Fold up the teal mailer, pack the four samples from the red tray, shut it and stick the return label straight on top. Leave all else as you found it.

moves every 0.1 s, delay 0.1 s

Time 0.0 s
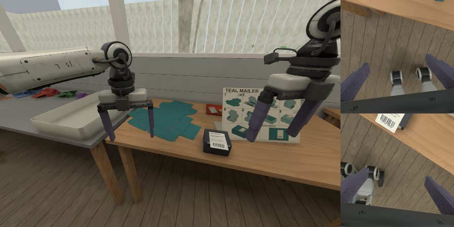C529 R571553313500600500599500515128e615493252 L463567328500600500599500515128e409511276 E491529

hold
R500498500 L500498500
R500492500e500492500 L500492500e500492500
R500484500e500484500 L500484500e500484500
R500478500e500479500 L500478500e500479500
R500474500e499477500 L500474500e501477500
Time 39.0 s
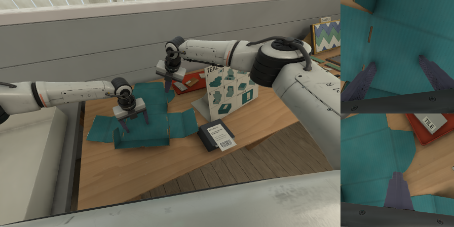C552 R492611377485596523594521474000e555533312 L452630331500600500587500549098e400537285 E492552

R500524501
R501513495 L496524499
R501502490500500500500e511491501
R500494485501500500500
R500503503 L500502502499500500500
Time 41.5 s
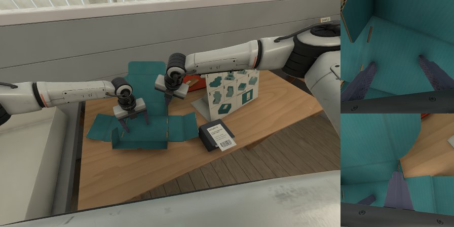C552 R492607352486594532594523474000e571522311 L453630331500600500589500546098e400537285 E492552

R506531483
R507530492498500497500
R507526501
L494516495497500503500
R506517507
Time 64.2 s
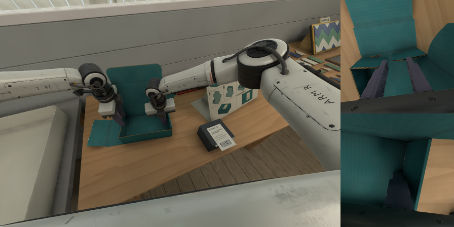C552 R489630337509599509598490517000e547531312 L437613331498599510483490598042e385527275 E492552

hold
hold
hold
hold
R499502502500500500500
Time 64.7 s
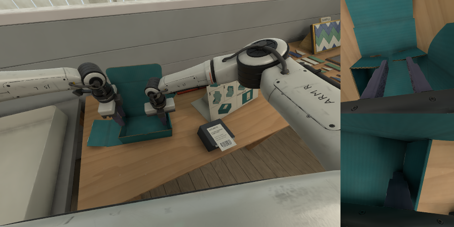C552 R489630336510599508598489517000e547530312 L437613330498599510483490598042e385527274 E492552

hold
hold
hold
R499502502499500500512
hold
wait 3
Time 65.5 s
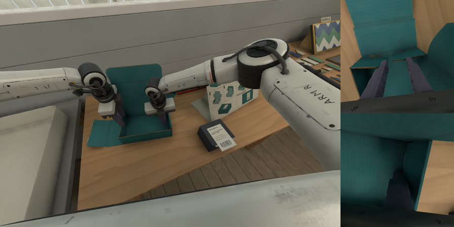C552 R489630336509599508598490518012e547530312 L437613330499599510483490598042e385527275 E492552

hold
hold
hold
R501498501500500501488
R502491500500500503500
R502477501499500504500 L497524494
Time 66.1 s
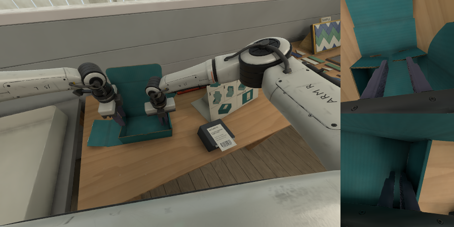C552 R489628335506599508598492518011e550529312 L438613330499600510483490598042e385527274 E492552

R503465503498500504500
R502465503497500504500
R505474503497500503500
R513487504
R519498505499500500500
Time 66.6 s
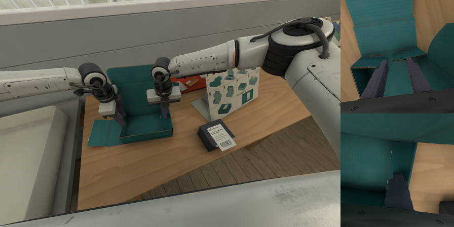C552 R491612336498600505598501518000e560521312 L438613330499599510483490598042e385527275 E492552

R517504505
hold
hold
hold
R496507501500500499500
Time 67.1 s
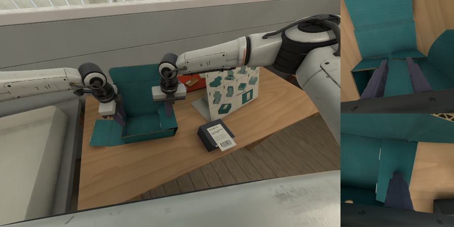C552 R495611337498600505598501518000e563521311 L438613330499599510484490598042e385527275 E492552

R488507500501500500500
R480507499501500502500
R478507499500500503500 L496524494496501500500
R481510499499499504500
R485516499499499504500
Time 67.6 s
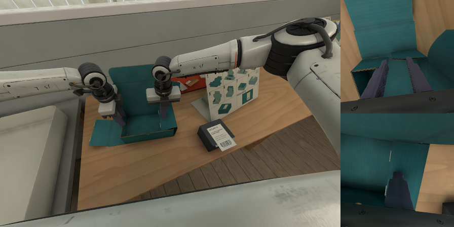C552 R487613336494600506598505518000e559523312 L438613330499599510484490598042e385527275 E492552

R491521500500500501500
R497522501
R500515502
hold
hold
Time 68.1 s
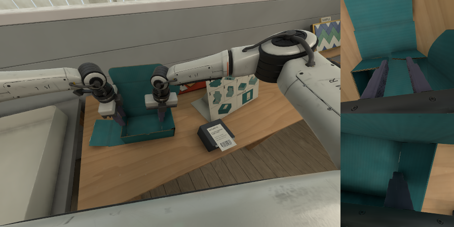C552 R485620335493600506598506518000e557527312 L438613330499599510484490598042e385527275 E492552

hold
hold
hold
R500503503
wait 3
R502509503500500495500
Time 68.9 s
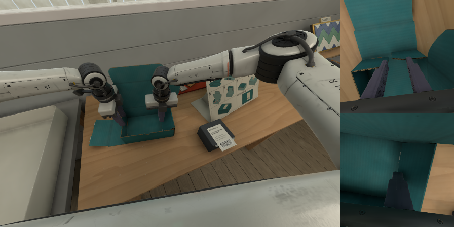C552 R485620335493600506598506518000e557527312 L438613330499599510484490598042e385527275 E492552

R505517504501501491500
R508519503502501490500
R512516503501500491500
R513511504501500493500e494498499
R512508504501501495500
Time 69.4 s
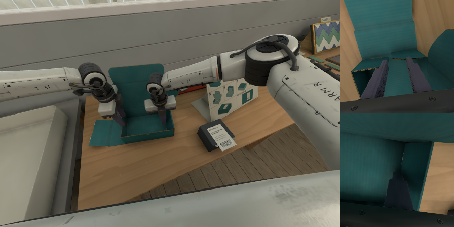C552 R490627336508599508598491517000e549529312 L438613330499599510484490598042e385527274 E492552

R510506504
R509505504500500498500
R506504503
hold
hold
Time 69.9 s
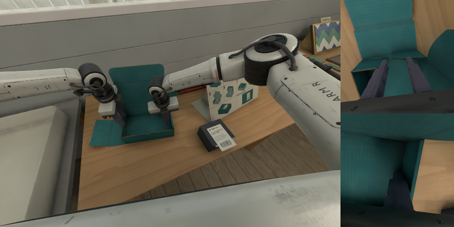C552 R494628337511599510598487517000e550528312 L438613330499599510484490598042e385527275 E492552

R498501502
R495496502
R495486502499500500500
R497479502500500501500 L497524494
R500483503500500503500
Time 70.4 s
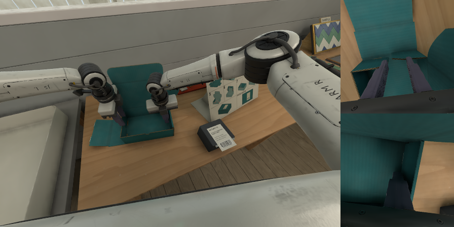C552 R492622337511599510598488516000e551525312 L437613330499599510484490598042e385527274 E492552

R503491505501499505500
R504498506502499507500
R505503506502499507500
R505508504501500504500
R505512502
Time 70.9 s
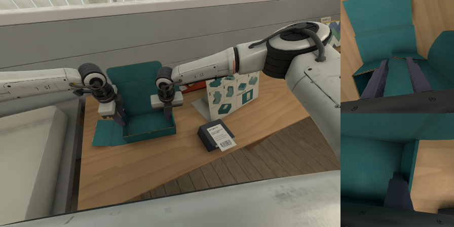C552 R494621338499599513598498518000e560524312 L438613330499599510484490598042e385527274 E492552

R505514501499500500500
R505515501
R505515500
R505514500
hold
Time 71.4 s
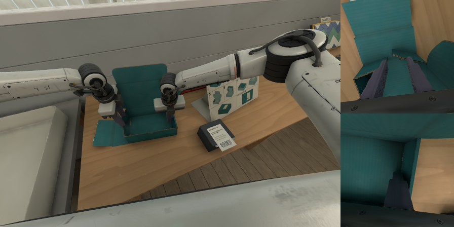C552 R495626338499599512598499518000e561527312 L438613330499599511485489598044e385527274 E492552

R503507501
hold
hold
R501509502498500494500
R499513503496499490500
R499516501497499493500
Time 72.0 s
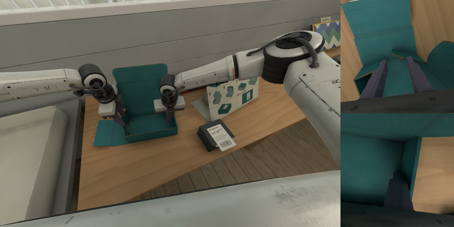C552 R496628338505599511598493518000e555529312 L438613330499599511485489598044e385527274 E492552

R500517500
R502517499499500499500
R502520499 L497522493
L496517493
R503520499 L496512493
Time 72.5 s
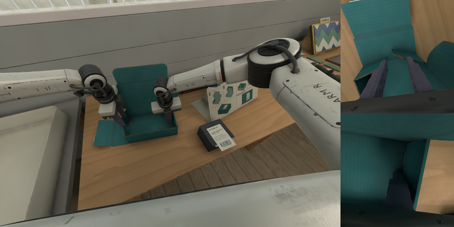C552 R496630339509599509598490519000e553531313 L438614331499599512485488598044e385527275 E492552

L497505494
R503520499 L498498495
L503490498497499498500
L509485500498498496500
L515488500498497494500
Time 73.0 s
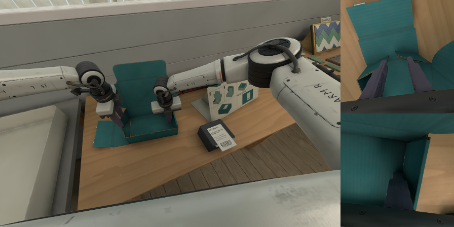C552 R496630338509599508598490519000e554530312 L438610328501600507483493598044e385525274 E492552

L520496498497497493500
L521507498497499492500
L518517498497500493500
L511528500498500495500
L505536501
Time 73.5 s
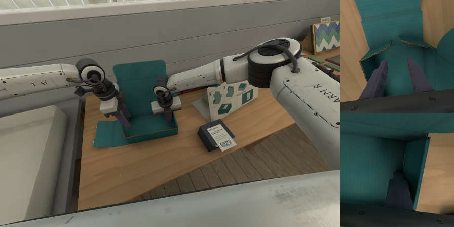C552 R496630338509599508598490519000e554530312 L448612326513599503480500598044e386530275 E492552

L501538501
L500535501
L499528502
L498521501
L498518500
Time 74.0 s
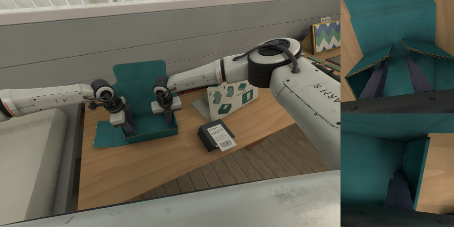C552 R496630338509599508598490519000e554530312 L448630326514599503480500598044e387538276 E492552

L498517499
L498518499
hold
hold
R501513500500499499500
R501506501
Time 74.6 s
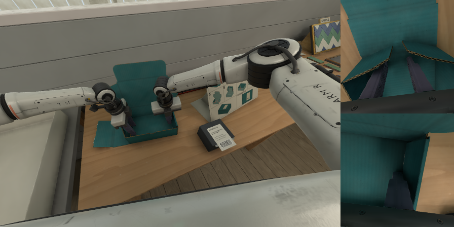C552 R496630339509599509597489520000e553530312 L448630326514599503480500598044e387539276 E492552

R502501502500499499500 L497518499
R503496503500499499500 L496518498
R506492504 L494519496499499500500
R507489504501500499500 L492520495499498501500
R508484504 L492520494499498501500
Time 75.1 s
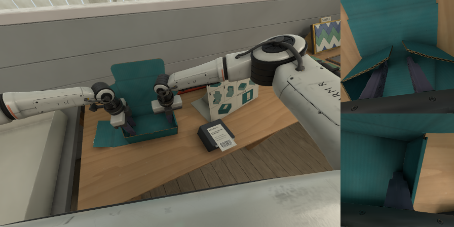C552 R497626338509599509597489521000e555528312 L448629326515599503480500598044e387538275 E492552

R509480504500500499500 L491521494
R510481505500500500500
R509484507501501503500e514487499 L487522493498497503500
R510490510503501505500 Le499502499
R510495511504500506500
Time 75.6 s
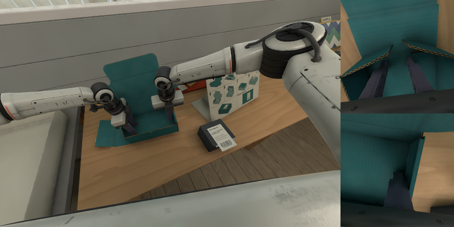C552 R497620338504599511597494522000e559523311 L451629326519598505479499598044e386538275 E492552

R510501510503500505500
R511504509
R510502508
hold
hold
